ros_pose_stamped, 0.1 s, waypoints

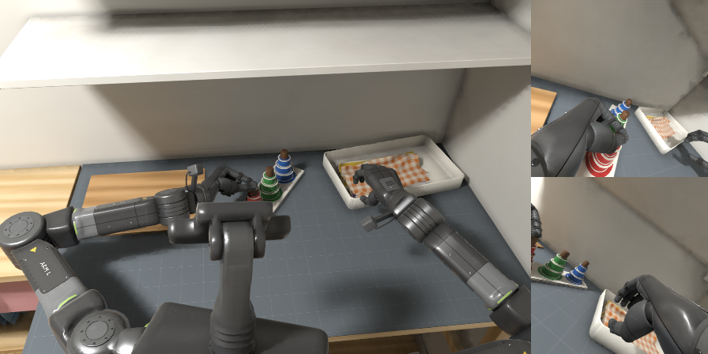R 627 -197 106, 54 30 -79, 69 38 61, 30, tips 15 24 124, 21 69 125, 4 69 125, -13 70 122, -28 72 109. L 586 74 107, 29 -89 -35, -95 -31 -1, 0, tips 17 -40 125, 18 -50 125, 6 -44 65, -10 -40 59, -21 -40 53. Base. Camera -198 -105 855, 73 14 -67, 19 -98 1
right_pose: {position: {x: 0.6266, y: -0.1969, z: 0.1055}, orientation: {x: 0.483, y: 0.814, z: 0.280, w: 0.163}}
right_gripper: {position: 0.0304}
right_thumb: {thumb_x: 0.0150, thumb_y: 0.0241, thumb_z: 0.1242}
right_index: {index_x: 0.0212, index_y: 0.0695, index_z: 0.1254}
right_middle: {middle_x: 0.0039, middle_y: 0.0695, middle_z: 0.1249}
right_ring: {ring_x: -0.0125, ring_y: 0.0702, ring_z: 0.1220}
right_little: {little_x: -0.0279, little_y: 0.0716, little_z: 0.1094}
left_pose: {position: {x: 0.5863, y: 0.0744, z: 0.1073}, orientation: {x: 0.663, y: -0.485, z: 0.464, w: 0.332}}
left_gripper: {position: 0.0000}
left_thumb: {thumb_x: 0.0169, thumb_y: -0.0400, thumb_z: 0.1247}
left_index: {index_x: 0.0175, index_y: -0.0495, index_z: 0.1251}
left_middle: {middle_x: 0.0064, middle_y: -0.0438, middle_z: 0.0653}
left_ring: {ring_x: -0.0101, ring_y: -0.0404, ring_z: 0.0587}
left_little: {little_x: -0.0213, little_y: -0.0402, little_z: 0.0535}
base: {forward: 0.0000, left: 0.0000, turn_left: 0.000}

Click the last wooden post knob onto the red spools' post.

right_pose: {position: {x: 0.6265, y: -0.1969, z: 0.1065}, orientation: {x: 0.484, y: 0.813, z: 0.278, w: 0.166}}
right_gripper: {position: 0.0302}
right_thumb: {thumb_x: 0.0150, thumb_y: 0.0242, thumb_z: 0.1242}
right_index: {index_x: 0.0213, index_y: 0.0701, index_z: 0.1254}
right_middle: {middle_x: 0.0039, middle_y: 0.0695, middle_z: 0.1247}
right_ring: {ring_x: -0.0126, ring_y: 0.0704, ring_z: 0.1220}
right_little: {little_x: -0.0282, little_y: 0.0707, little_z: 0.1097}
left_pose: {position: {x: 0.5865, y: 0.0749, z: 0.1078}, orientation: {x: 0.672, y: -0.479, z: 0.458, w: 0.332}}
left_gripper: {position: 0.0152}
left_thumb: {thumb_x: 0.0149, thumb_y: -0.0230, thumb_z: 0.1247}
left_index: {index_x: 0.0155, index_y: -0.0705, index_z: 0.1261}
left_middle: {middle_x: 0.0064, middle_y: -0.0448, middle_z: 0.0723}
left_ring: {ring_x: -0.0102, ring_y: -0.0405, ring_z: 0.0622}
left_little: {little_x: -0.0213, little_y: -0.0392, little_z: 0.0585}
base: {forward: 0.0002, left: -0.0004, turn_left: 0.000}
